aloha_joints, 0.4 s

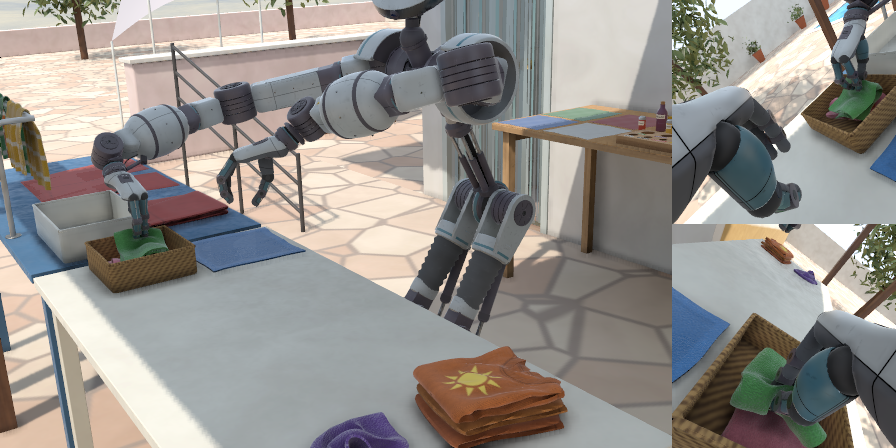R joints 104 36 -87 50 133 -73 -87, 878 -239 102, 1 18 -98, 0 98 18, 1, tips 22 42 154, 30 63 155, 6 63 154. L joints 131 49 -114 125 37 -50 78, 704 70 230, 25 -11 -96, -89 37 -27, 44, tips 21 -26 153, 29 -90 155, 6 -90 154. Torso joints 453. Base. Camera 1475 1828 747, -48 -82 -30, -85 52 -5
[2.290, 0.861, -1.988, 2.180, 0.647, -0.865, 1.370, 0.37, 0.021, -0.026, 0.153, 0.029, -0.090, 0.155, 0.006, -0.090, 0.154, 1.814, 0.632, -1.513, 0.881, 2.319, -1.273, -1.519, 0.01, 0.022, 0.042, 0.154, 0.030, 0.063, 0.155, 0.006, 0.063, 0.154, 0.453, 0.000, 0.000, 0.000]

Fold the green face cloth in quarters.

[2.290, 0.860, -1.988, 2.180, 0.647, -0.865, 1.370, 0.37, 0.021, -0.026, 0.153, 0.029, -0.090, 0.155, 0.006, -0.090, 0.154, 1.802, 0.624, -1.535, 0.869, 2.255, -1.260, -1.516, 0.00, 0.026, 0.082, 0.137, 0.028, 0.037, 0.142, 0.007, 0.051, 0.147, 0.453, 0.000, 0.000, 0.000]
